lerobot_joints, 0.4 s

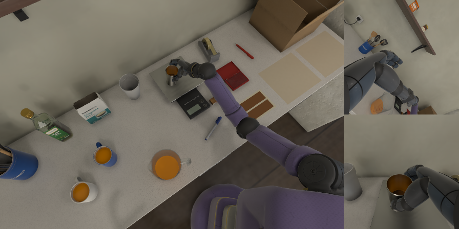R joints 34 32 30 75 17 -67 42, 555 -649 116, 55 23 -80, 39 -92 1, 49, tips 17 9 106, 26 73 107, 7 73 107. L joints 58 22 -12 103 88 -64 78, 510 105 462, -24 -97 10, -96 25 10, 83, tips 17 11 104, 26 -92 107, 7 -92 107. Torso joints 408. Camera 452 -127 949, 8 -35 -93, -98 -19 -1
{"right_j1.pos": 34.0, "right_j2.pos": 32.0, "right_j3.pos": 30.3, "right_j4.pos": 75.2, "right_j5.pos": 16.7, "right_j6.pos": -67.1, "right_j7.pos": 42.1, "right_grip.pos": 59, "right_thumb_x.pos": 16.5, "right_thumb_y.pos": 8.8, "right_thumb_z.pos": 105.8, "right_index_x.pos": 26.3, "right_index_y.pos": 73.1, "right_index_z.pos": 106.8, "right_middle_x.pos": 7.2, "right_middle_y.pos": 73.2, "right_middle_z.pos": 106.8, "left_j1.pos": 57.6, "left_j2.pos": 22.1, "left_j3.pos": -11.5, "left_j4.pos": 103.3, "left_j5.pos": 87.8, "left_j6.pos": -63.6, "left_j7.pos": 77.9, "left_grip.pos": 100, "left_thumb_x.pos": 16.8, "left_thumb_y.pos": 10.8, "left_thumb_z.pos": 104.2, "left_index_x.pos": 26.3, "left_index_y.pos": -91.7, "left_index_z.pos": 106.6, "left_middle_x.pos": 7.2, "left_middle_y.pos": -91.7, "left_middle_z.pos": 106.6, "t1.pos": 408.5}

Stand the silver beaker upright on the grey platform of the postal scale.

{"right_j1.pos": 33.8, "right_j2.pos": 31.9, "right_j3.pos": 30.3, "right_j4.pos": 75.1, "right_j5.pos": 16.7, "right_j6.pos": -66.8, "right_j7.pos": 42.1, "right_grip.pos": 41, "right_thumb_x.pos": 17.5, "right_thumb_y.pos": 21.9, "right_thumb_z.pos": 104.8, "right_index_x.pos": 26.3, "right_index_y.pos": 64.0, "right_index_z.pos": 105.8, "right_middle_x.pos": 7.2, "right_middle_y.pos": 68.3, "right_middle_z.pos": 106.5, "left_j1.pos": 57.6, "left_j2.pos": 22.1, "left_j3.pos": -11.5, "left_j4.pos": 103.3, "left_j5.pos": 87.7, "left_j6.pos": -63.6, "left_j7.pos": 77.9, "left_grip.pos": 100, "left_thumb_x.pos": 16.7, "left_thumb_y.pos": 10.8, "left_thumb_z.pos": 104.2, "left_index_x.pos": 26.3, "left_index_y.pos": -91.7, "left_index_z.pos": 106.6, "left_middle_x.pos": 7.2, "left_middle_y.pos": -91.7, "left_middle_z.pos": 106.6, "t1.pos": 408.6}
